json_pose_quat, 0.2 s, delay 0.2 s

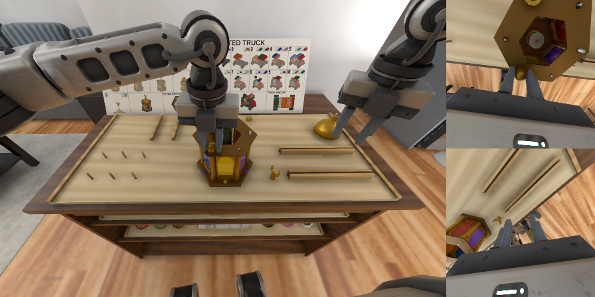R 343 -327 194, 1 0 -100, -62 -78 -1, 36. L 388 -28 162, 0 0 -100, -24 -97 0, 24. Base. Head -9 46. Camera 120 -13 428, 69 -11 -72, -16 -99 0
{"right": {"position": [0.343, -0.327, 0.194], "rotation": [0.003, -0.944, 0.330, -0.003], "gripper": 0.036}, "left": {"position": [0.388, -0.028, 0.162], "rotation": [0.000, -0.993, 0.120, -0.001], "gripper": 0.024}, "base": [0.000, 0.000, 0.000], "head": [-0.158, 0.800]}

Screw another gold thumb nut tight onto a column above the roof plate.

{"left": {"rotation": [0.000, -0.845, 0.535, -0.001], "gripper": 0.034}}
